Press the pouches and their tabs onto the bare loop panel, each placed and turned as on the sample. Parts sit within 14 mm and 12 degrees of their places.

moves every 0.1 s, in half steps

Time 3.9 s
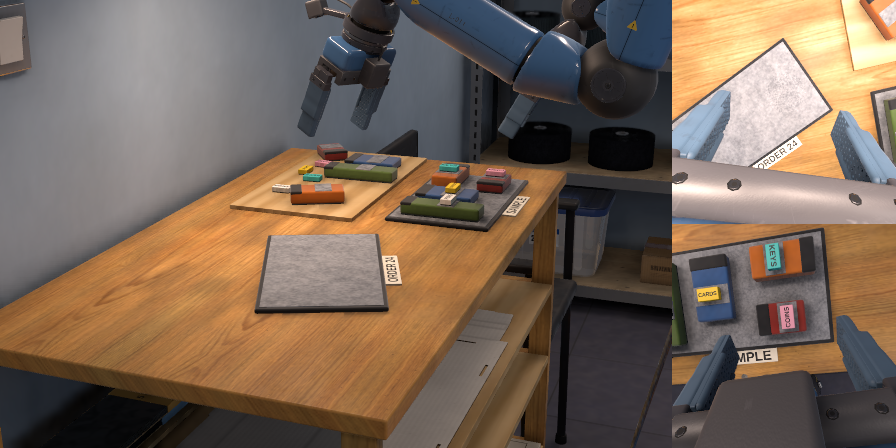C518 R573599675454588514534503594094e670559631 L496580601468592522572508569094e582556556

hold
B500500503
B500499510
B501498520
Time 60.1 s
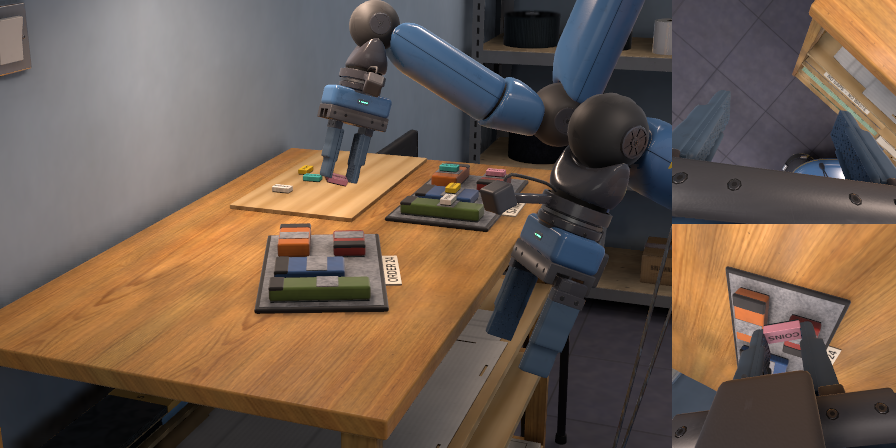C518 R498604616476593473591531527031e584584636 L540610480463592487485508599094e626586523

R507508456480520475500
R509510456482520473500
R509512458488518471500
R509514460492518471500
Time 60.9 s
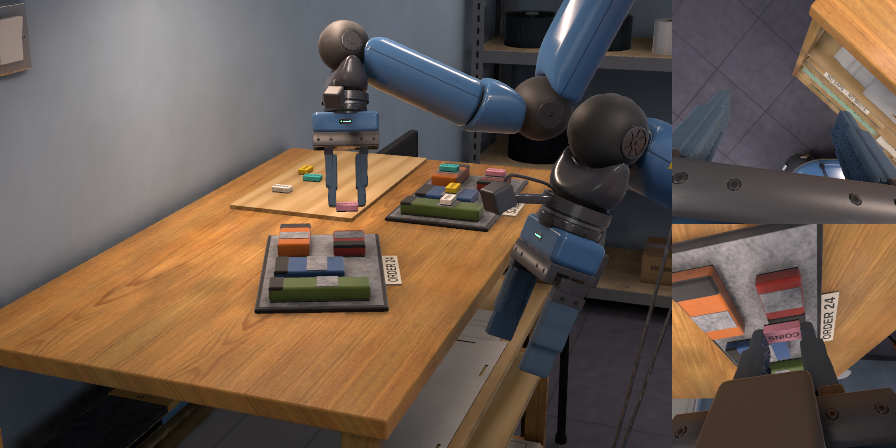C518 R501609601500592461600500500031e576581633 L540611480463592487485508599094e626586523

hold
hold
R500516502
R500532500
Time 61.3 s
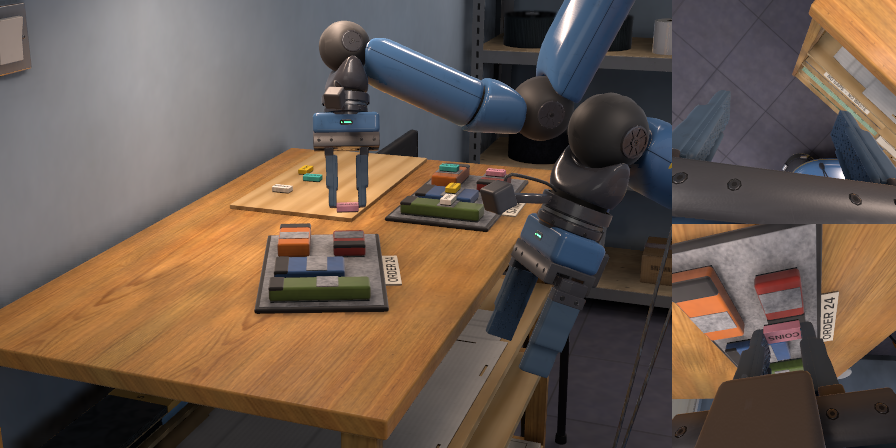C518 R501610601500592461600500499031e577581633 L540610480463592487485508599094e626586523

R500532500
R502524500
R502518500
R500514500
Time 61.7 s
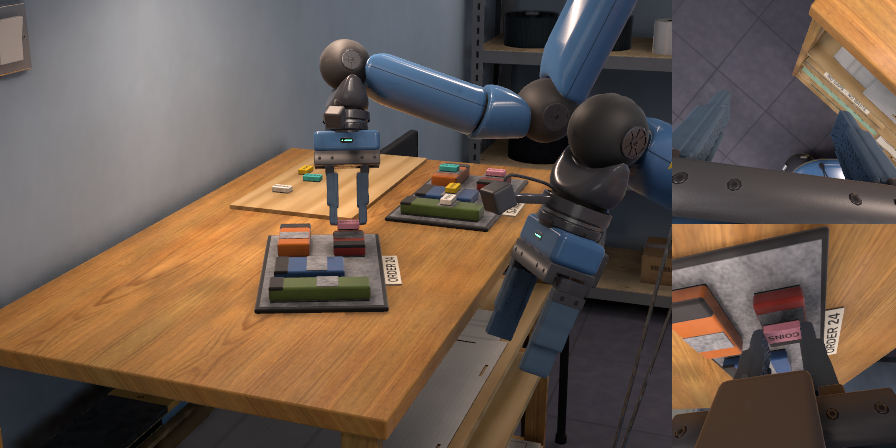C518 R501616601500592461600500499031e578582633 L540610480463592487485508599094e626586523

R500510500
R500506500498498500511
R500504500
R500500500500500502500
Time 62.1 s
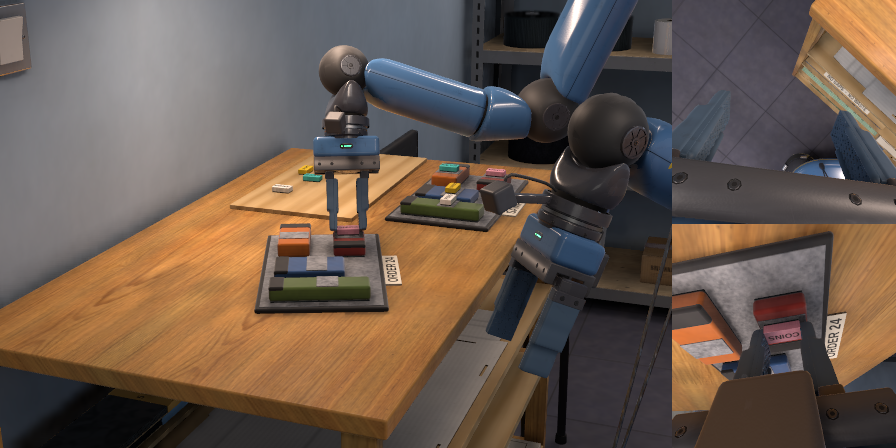C518 R501618601500592460600500500031e578582633 L540610480463592487485508599094e626586523

hold
hold
hold
hold
hold
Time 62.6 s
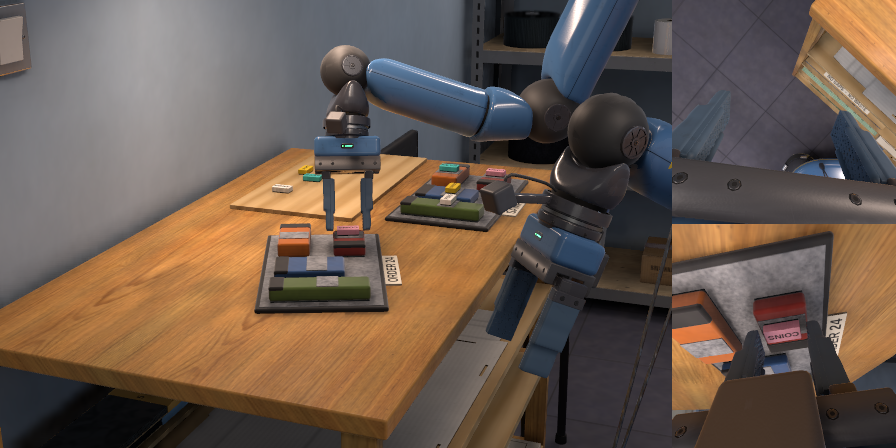C518 R501618601500592461600500500042e579582633 L540610480463592487485508599094e626586523

R500490500
R504480500
R516484495
R529494490
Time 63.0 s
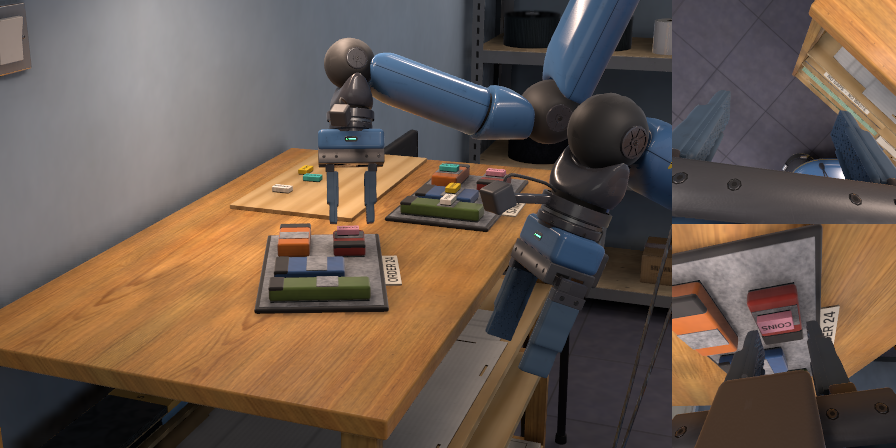C518 R503615600499592461600501500042e580583633 L540611480463592487485508599094e626586523

R531502492
R524506496
R512512499
R504518500
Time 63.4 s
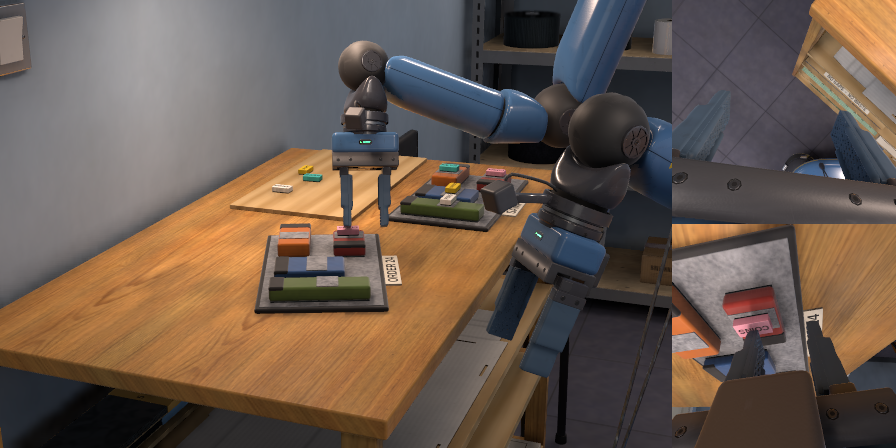C518 R508616599499592460600501500042e584584633 L540610480463592487485508599094e626586523

R500516500500500498500
hold
hold
hold
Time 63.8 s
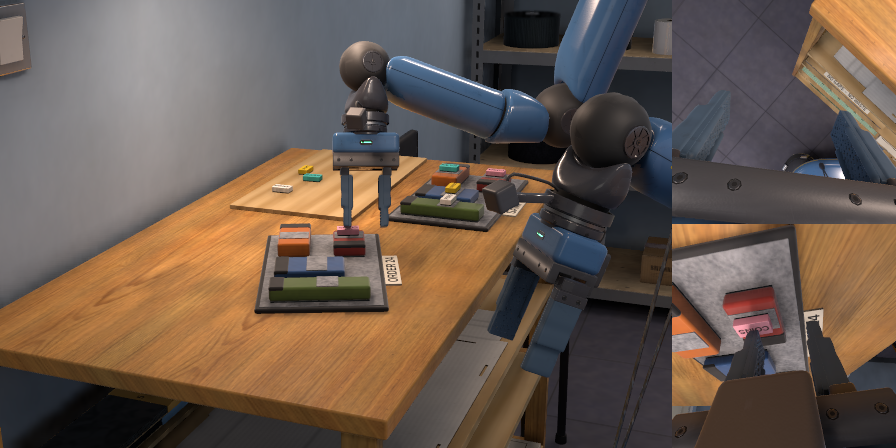C518 R508617599498592460600502500042e584584633 L540610480463592487485508599094e627586523

R497484508500502500500
R495456518502504504500
R486442529507508514500
R483448541512512525503
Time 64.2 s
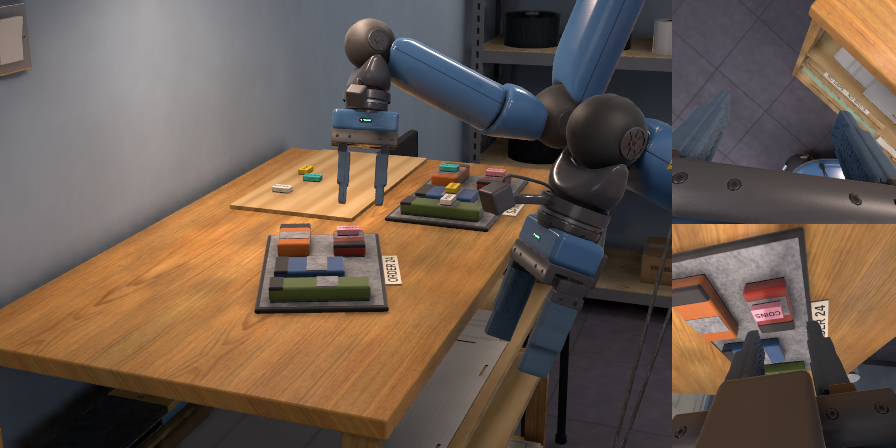C518 R506609603492592463600507497042e584585634 L539611480463592487485508599094e626586523

R480464561518514527500
R475480581525516524506
R470492598527516516500
R469500608529516510503
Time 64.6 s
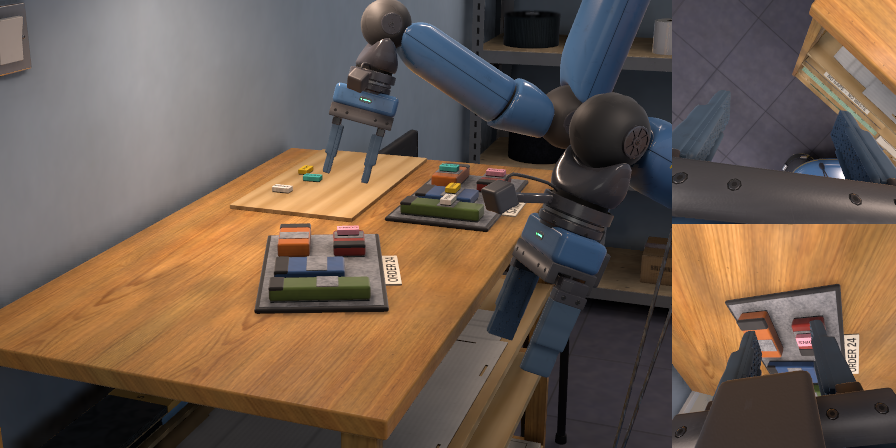C518 R501604620473594481596526488048e587585636 L540610480463592487485508599094e626586523

R469502614532516506500
R471502614532516502500
R473500615532516498500
R475498615530514496503
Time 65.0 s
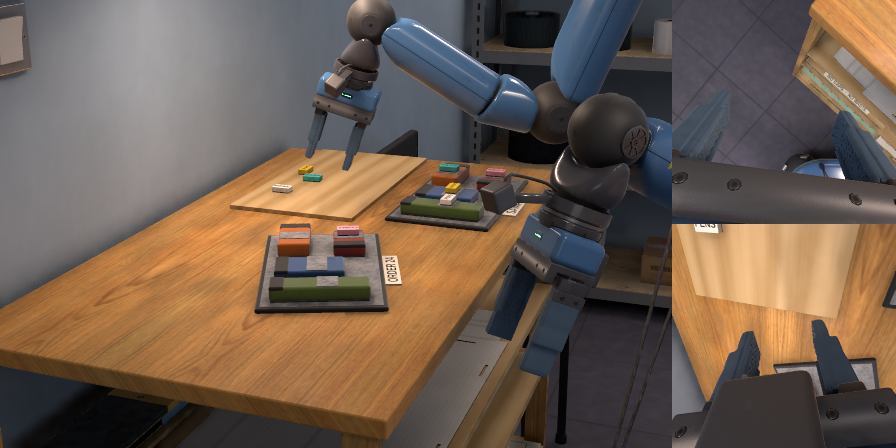C518 R493604648470595509594531483054e583584638 L540610480463592487485508599094e626586523

R475498615527514492500
R475500613525516488500
R477504607523516481500
R482508597520514475500
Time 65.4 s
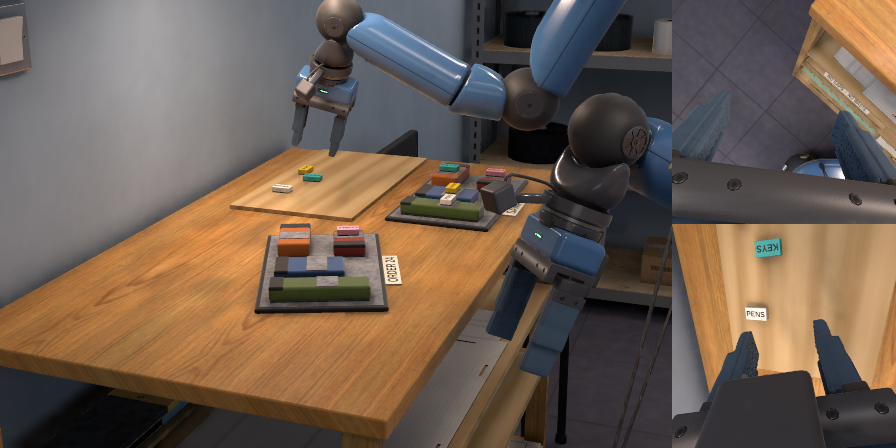C518 R488605672484594529595523477054e573580643 L540610480463592487485508599094e626586523

R487514585514514469500
R489518573506514468500
R492518560502512472500
R495516544497508480500
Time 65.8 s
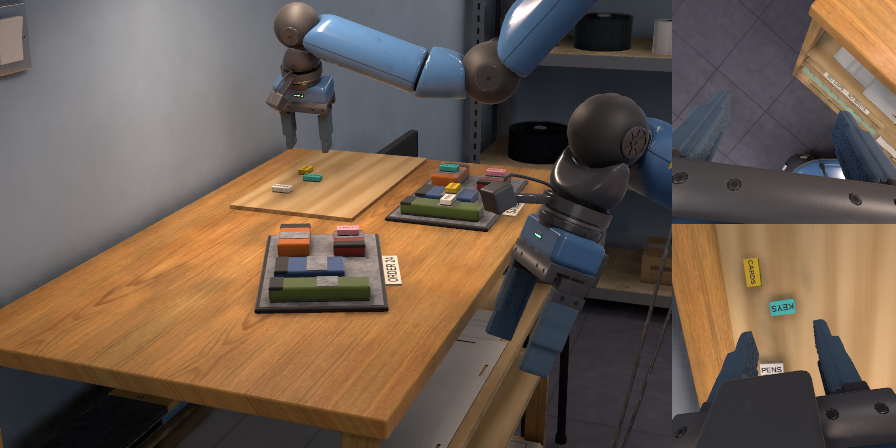C518 R486609687508594533595503469054e559570649 L540610480463592487485508599094e626586523

R498508524497504490500
hold
hold
hold
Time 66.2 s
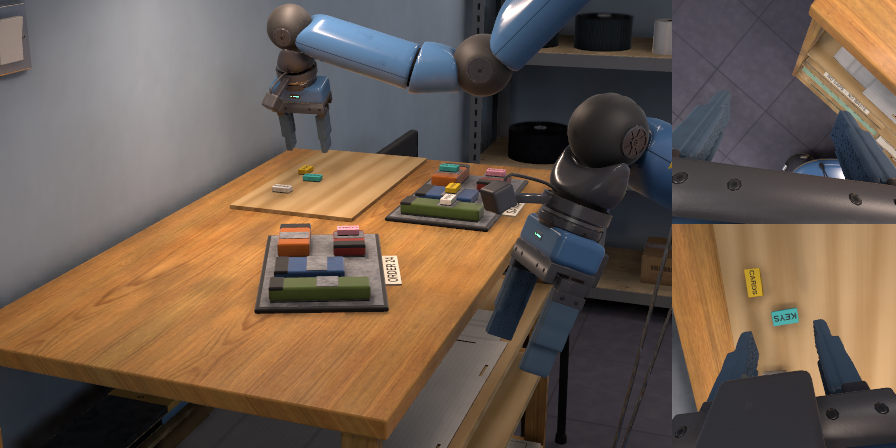C518 R486609689511594532595500468054e556567652 L540610480463592487485508599094e626586523

R498500500
hold
R502514504
R505536512502502500500
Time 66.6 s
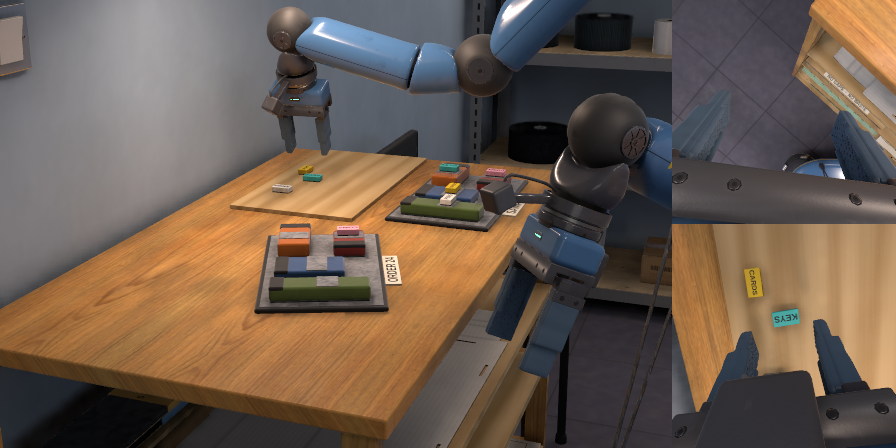C518 R486612690511594532595500468054e556568652 L540610480463592487485508599094e626586523

R507548516
R505546514
R505540512
R505534512500500500500
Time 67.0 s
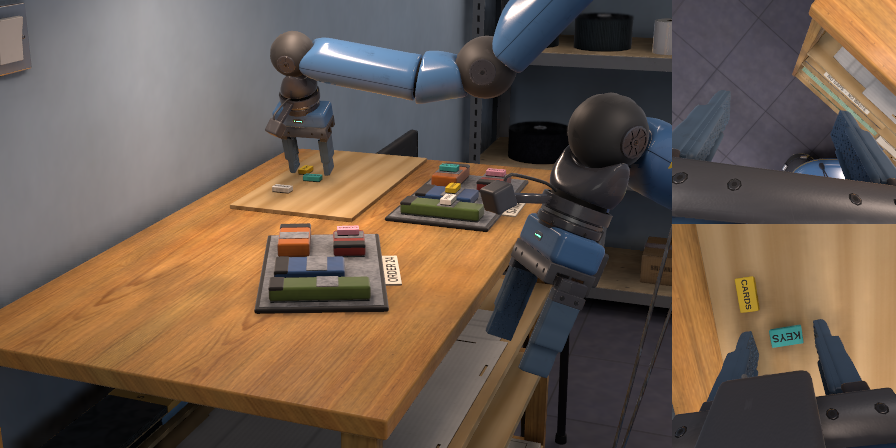C518 R487621693511594533594500467054e558568653 L540610480463592487485508599094e626586523

R503522508
R502508504
R500500500
hold
R500498500500500500465
R500500500
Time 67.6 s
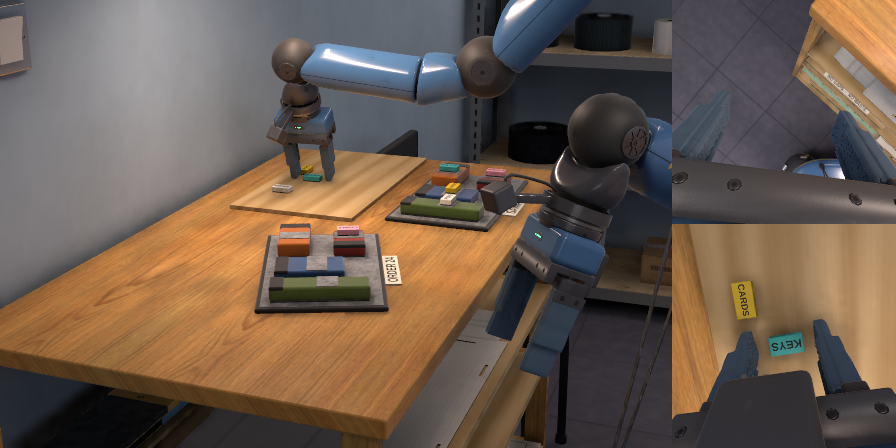C518 R488623694511594533594500467054e558569653 L540610480463592487485508599094e626586523

hold
hold
hold
hold
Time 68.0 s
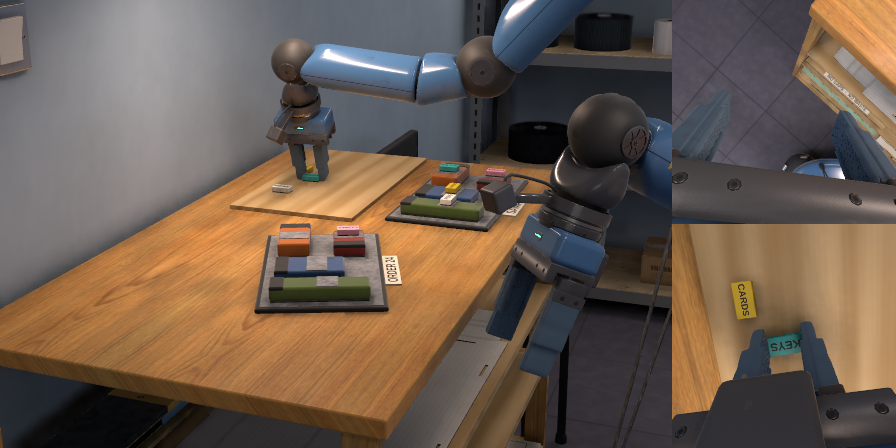C518 R488624694511594533594500467031e558568653 L540610480463592487485508599094e626586523

hold
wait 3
R500470496500496500500
R499442492500490500500
R499444492502478502500
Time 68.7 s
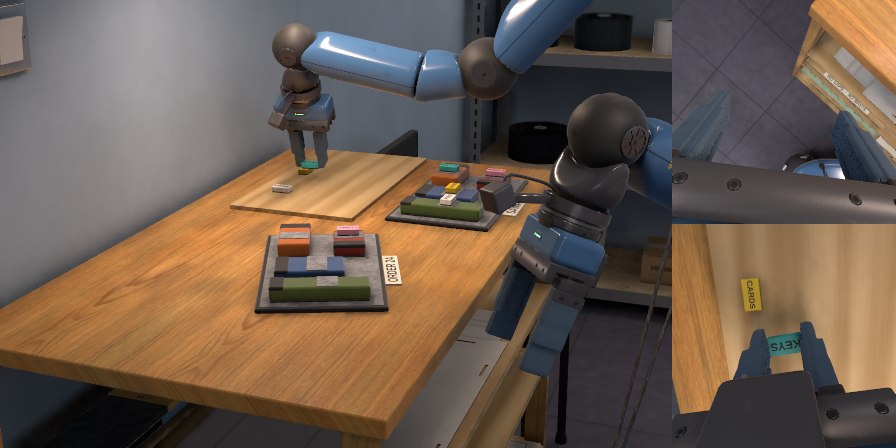C518 R487616693509594533596501473031e558569652 L540610480463592487485508599094e626586523

R496458494502468504500
R497466492500464506500
R495470490499464508500
R493476486499464510500
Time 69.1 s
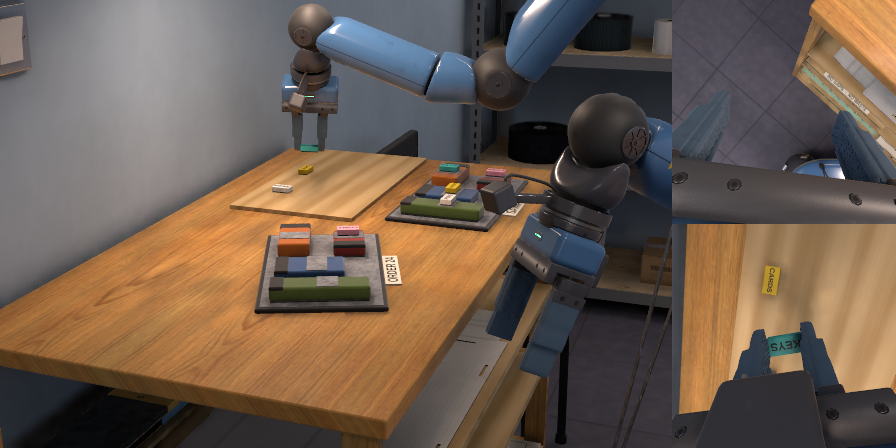C518 R486609691494594534600506500031e564573651 L540610480463592487485508599094e626586523

R493478482497462510500
R495482478496462508500
R496484476496464508500
R494488472496464506500
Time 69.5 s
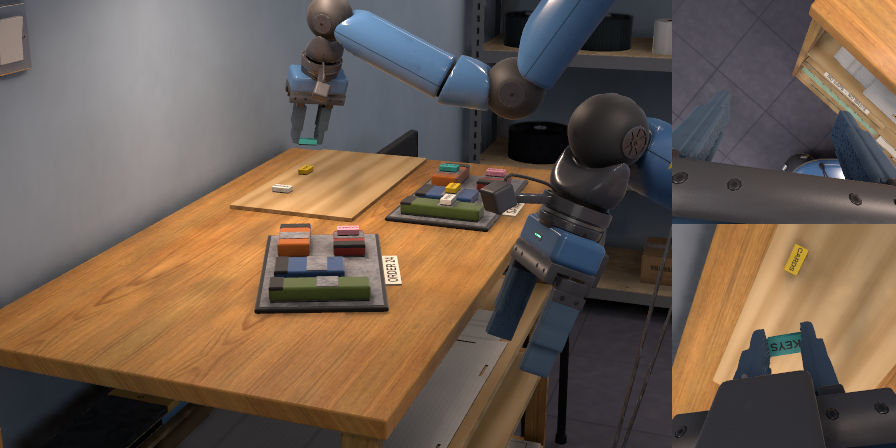C518 R485605686481594529596512525031e569577650 L540610480463592487485508599094e626586523

R494492466496462504500
R494496462498462502500
R497498460498462500500
R497500460500462500500
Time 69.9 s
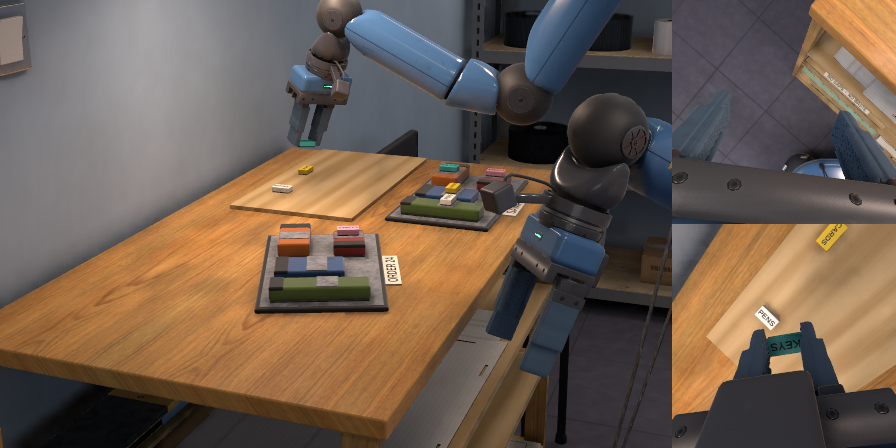C518 R484604678472594520585514551031e572579648 L540610480463592487485508599094e626586523

R497500460502462498500
R497500460504462496500
R497500458506462496500
R499500460506464496500
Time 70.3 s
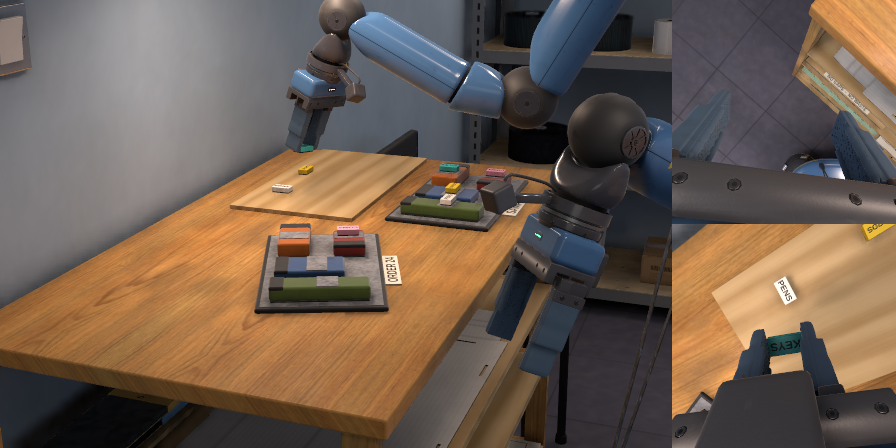C518 R483604668469594514564510576031e573580646 L540610480463592487485508599094e626586523

R499500460508464497500
R499498460508462497500
R499498460508462497500
R497500460506464496500
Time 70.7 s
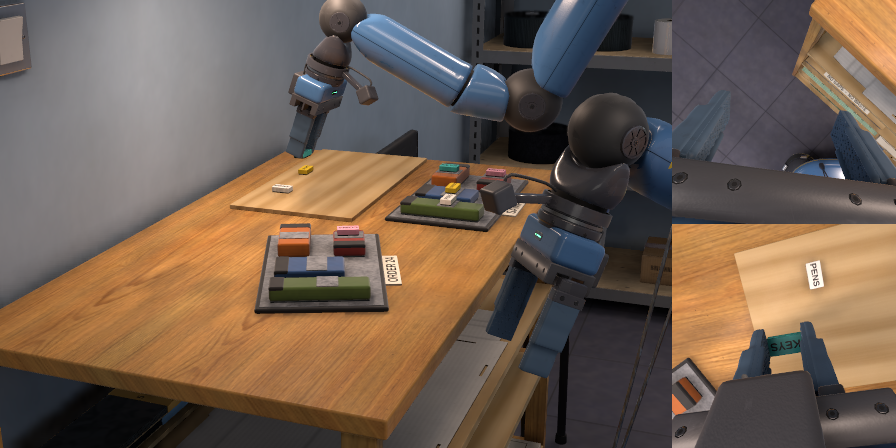C518 R483604660468594511543504590031e574580643 L540610480463592487485508599094e626586523

R497500458506464498500
R497498460504462500500
R499500460502462500500
R499500458502462498500
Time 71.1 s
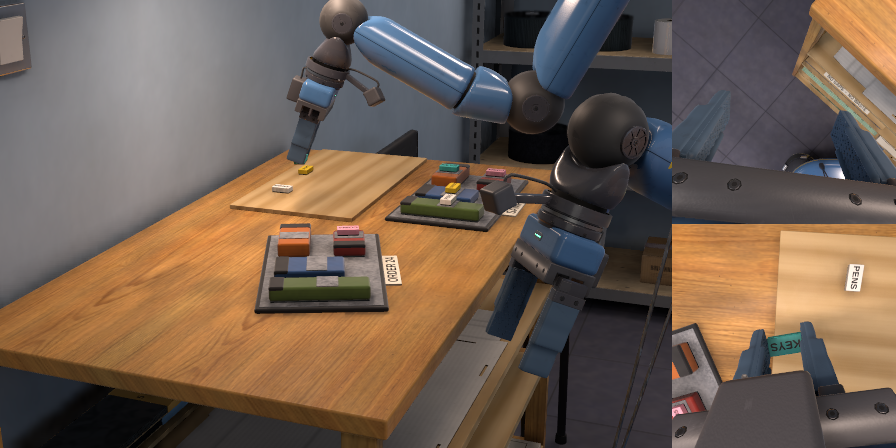C518 R482604650467594504512500599031e575580641 L540610480463592487485508599094e626586523

R499500458502462500500
R497500458502462500500
R499500460502462500500
R499498458504462500500
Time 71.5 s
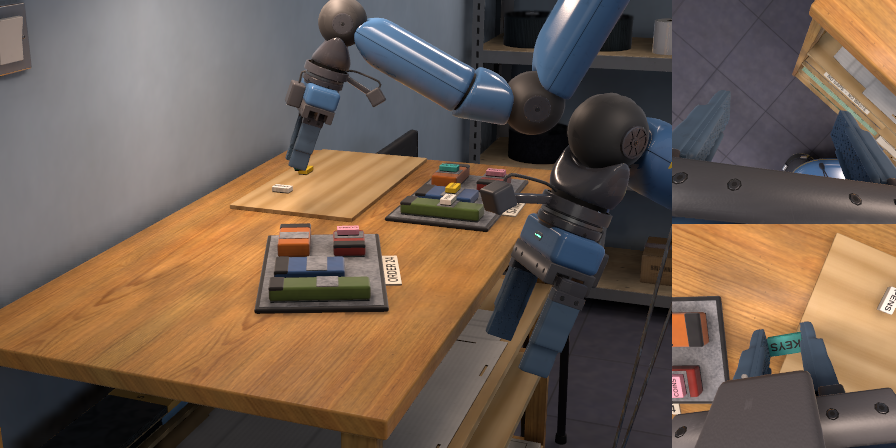C518 R481604640467594496482498598031e574580639 L540610480463592487485508599094e626586523

R499498458508462501500
R499500460508464501500
R499500460508464503500
R497498460508462503500
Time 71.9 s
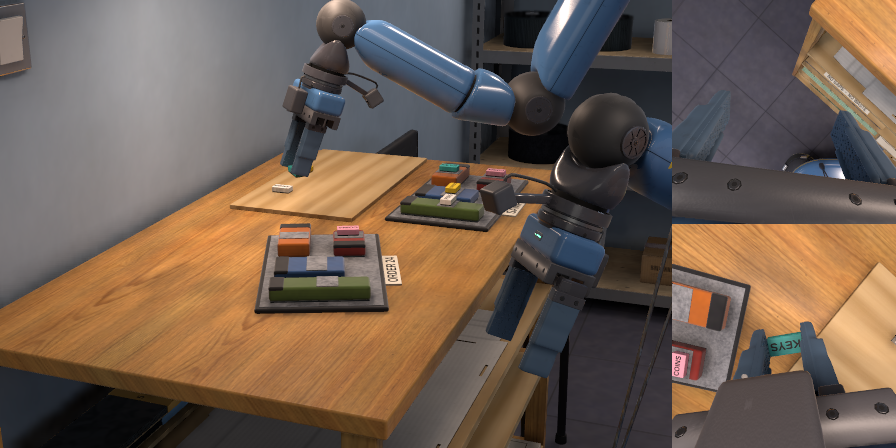C518 R481604632467594493458492591031e574580637 L540610480463592487485508599094e626586523

R499498460506462502500
R499500460504462502500
R499500458502462502500
R499500458500462500500
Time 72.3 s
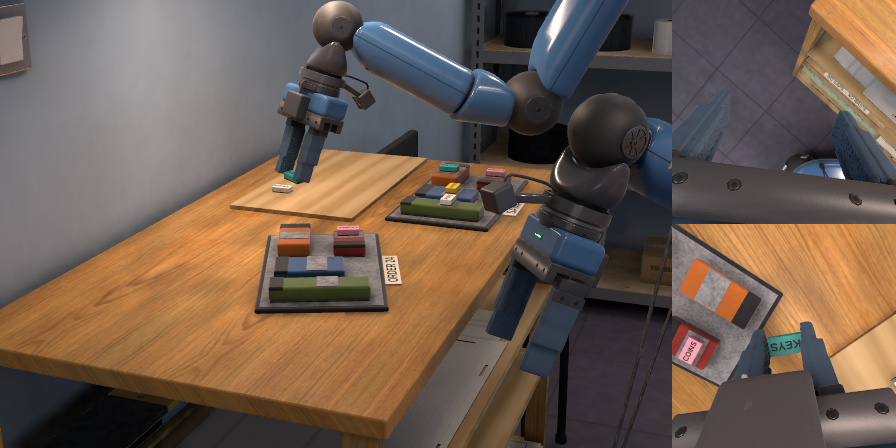C518 R481604623469594487434488574031e573580635 L540610480463592487485508599094e626586523

R501500460498462500500
R501502458496462498500
R501504458494462498500
R501504460494464496500
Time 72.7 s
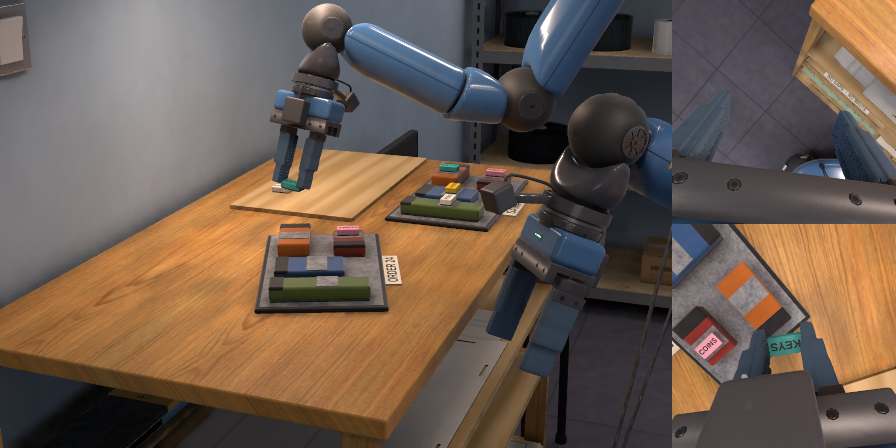C518 R480605614475594476415491552031e570578634 L540610480463592487485508599094e626586523

R502506462494464494500
R502506462494462494500
R504506464496462494500
R504508464498464494500
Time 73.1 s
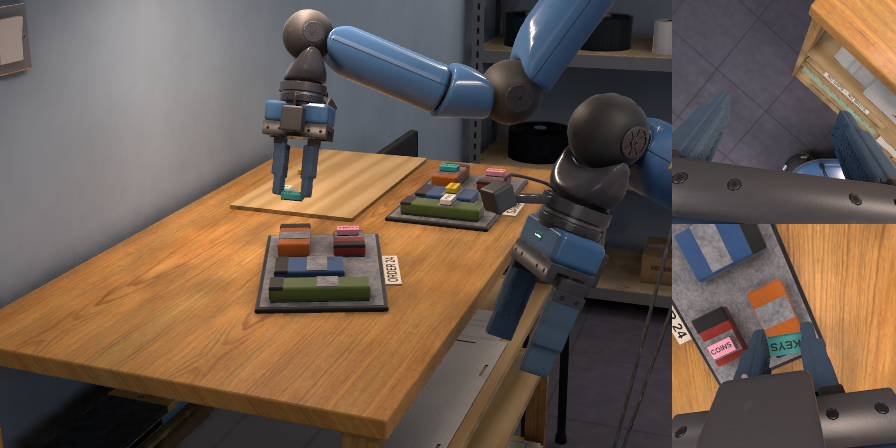C518 R481606604490594467403497522031e564575632 L540610480463592487485508599094e626586523

R504510466498464494500
R502508472498470496500
R501506478500478498500
R501502488500488500500
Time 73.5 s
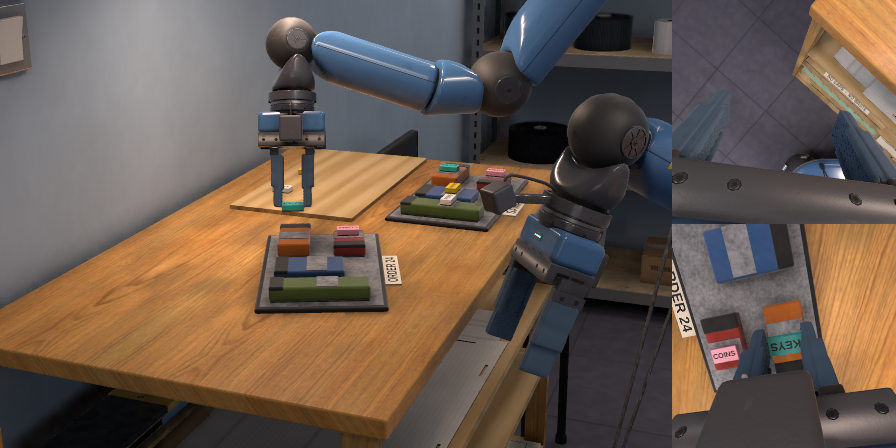C518 R482608598499594466400500502031e559571630 L540611480463592487485508599094e626586523

R500500498500496500500
hold
hold
R500514500
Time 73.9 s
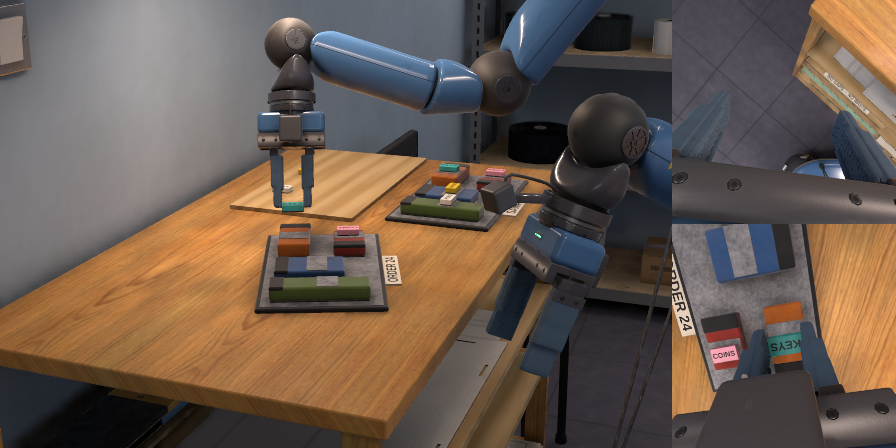C518 R481609599499594465400500501031e559571630 L540610480463592487485508599094e626586523

R500530500
R502530500
R502522500
R500518500
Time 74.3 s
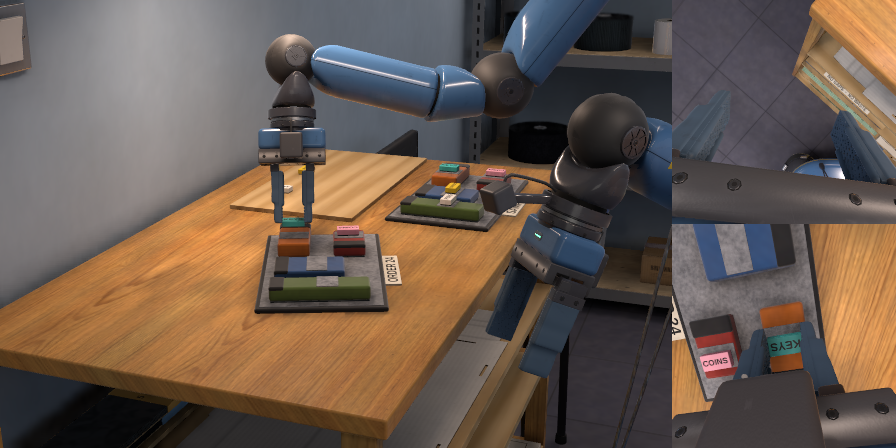C518 R482615598500594465400500501031e560572630 L540610480463592487485508599094e626586523

R500516500
R500510500
R502506500500500500511
R502504500
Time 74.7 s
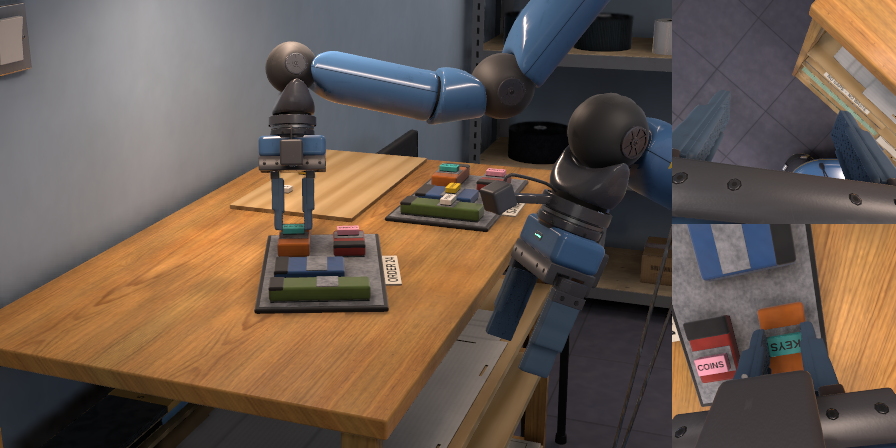C518 R482617598500594465400500501033e560572630 L540610480463592487485508599094e626586523

hold
hold
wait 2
R500488500
R498480500
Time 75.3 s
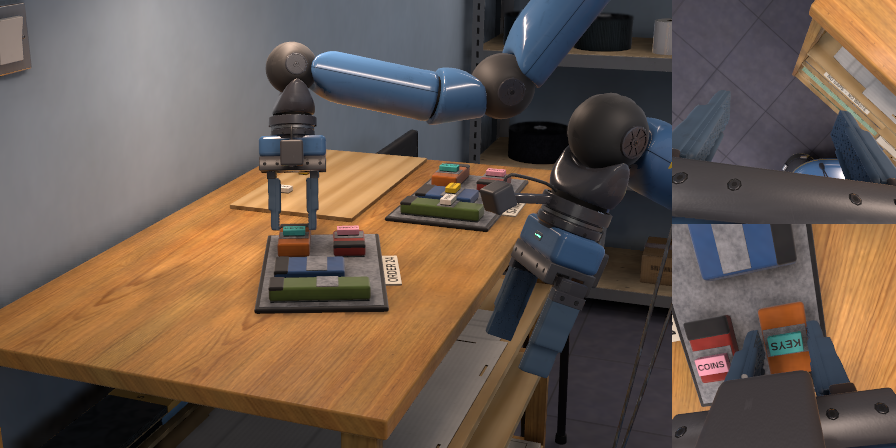C518 R482616598500594465400500501042e560572630 L540610480463592487485508599094e626586523

R484484495
R471492488
R470500492
R478506499
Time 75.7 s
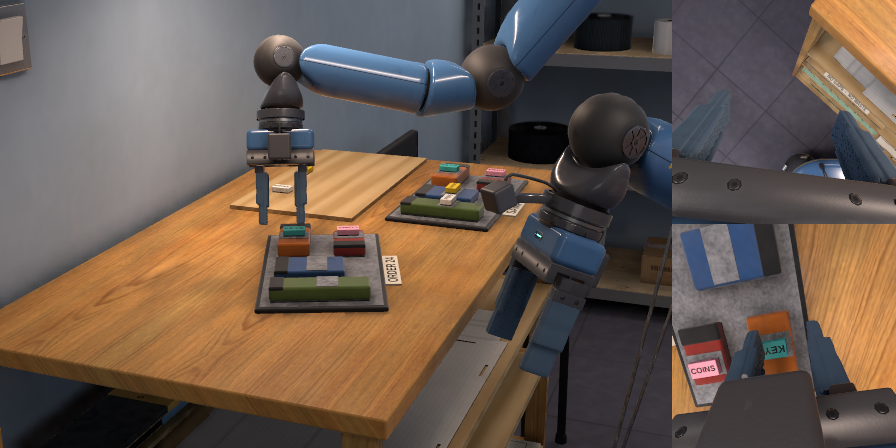C518 R477614597500594465400500501042e556568629 L540610480463592487485508599094e626586523

R488512501
R496516500
R500514500
hold
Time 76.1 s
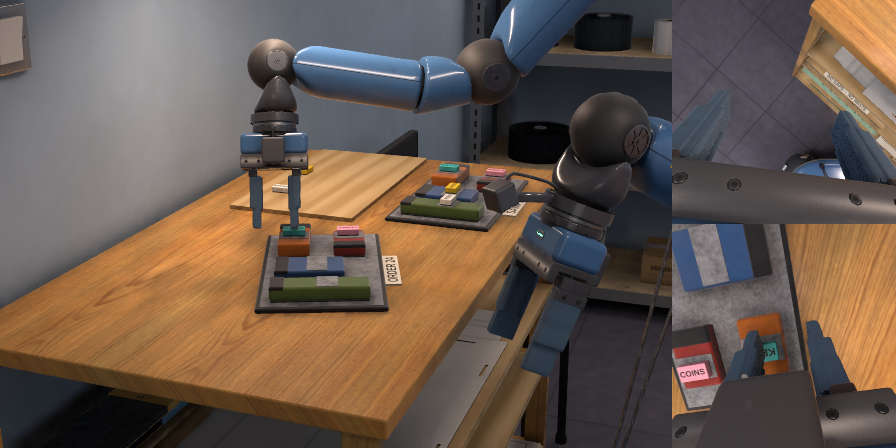C518 R475616597500594465400500501042e554566629 L540610480463592487485508599094e626586523

hold
hold
R501482510502502504500
R501452522501504508500
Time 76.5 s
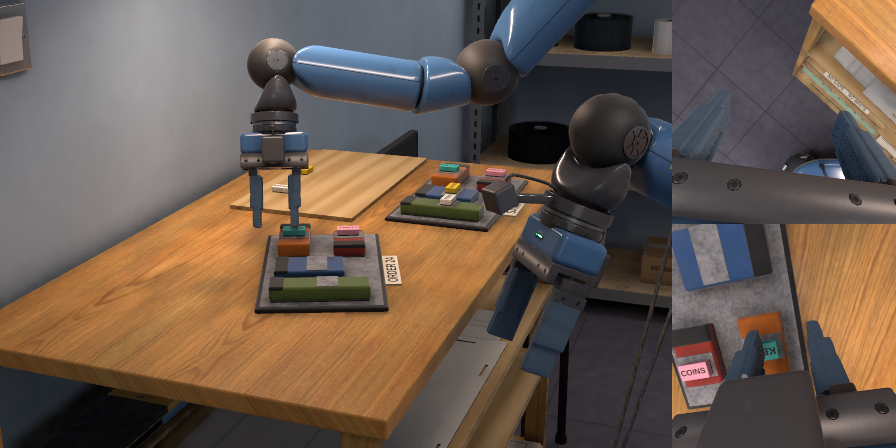C518 R475615597500594466400500501042e555567629 L540610480463592487485508599094e627586523

R497436544503508518500
R498444568508514527500
R500468594514518529500
R501488608520516525500
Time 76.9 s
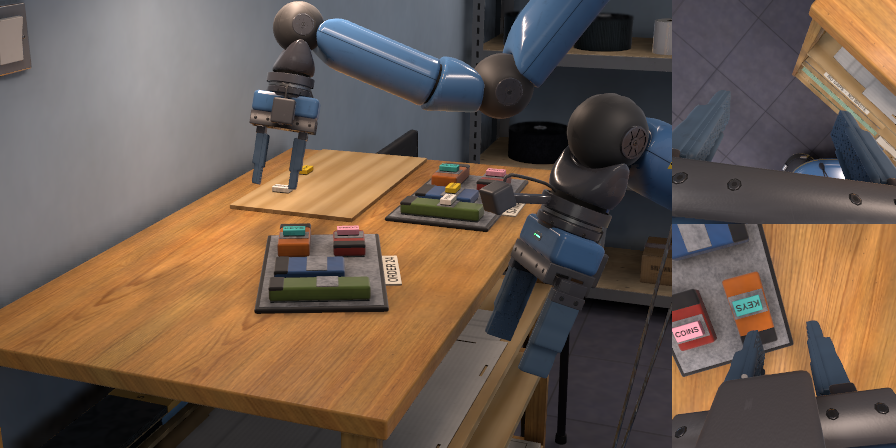C518 R475603612480594473402482511042e562573633 L540610480463592487485508599094e626586523

R503500616525516520500
R501502618527516516500
R503502618529516510500
R507500617532516504500
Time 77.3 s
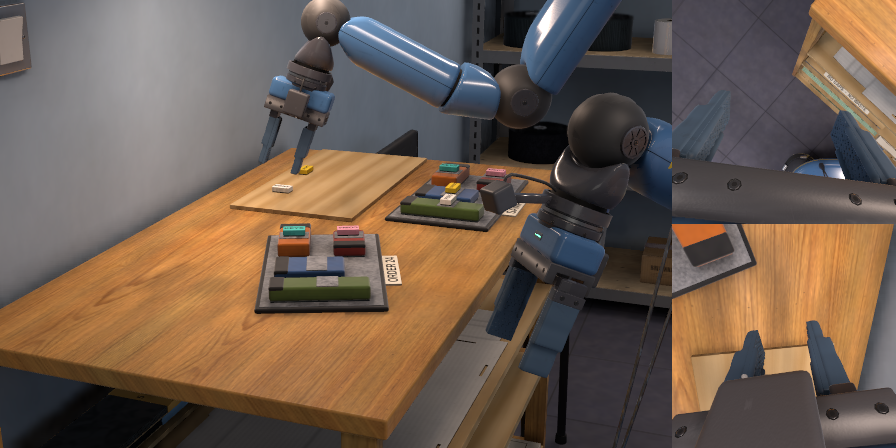C518 R475603638466594495407467517042e569578639 L540610480463592487485508599094e626586523

R509500617532516496500
R511500619531518490497
R513500619529518484497
R513500617525516480500
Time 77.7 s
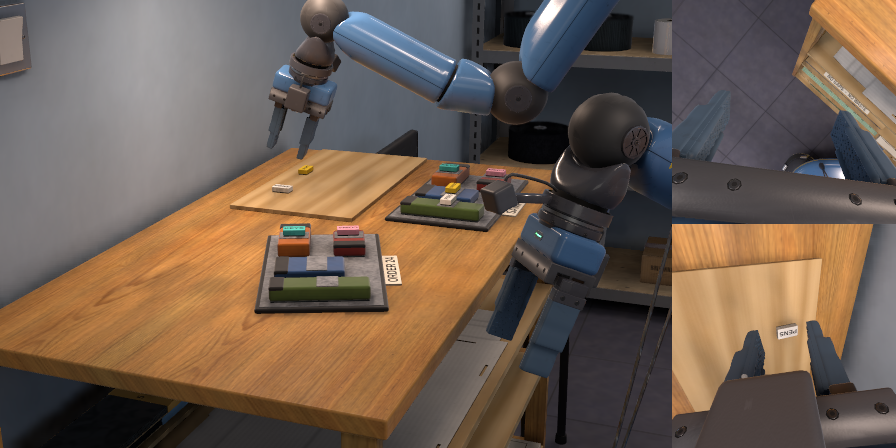C518 R477603664473594520407469521041e567576643 L540610480463592487485508599094e626586523

R513500615520516475500
R515504613516516473500
R515512609510516471500
R516520601504516470500
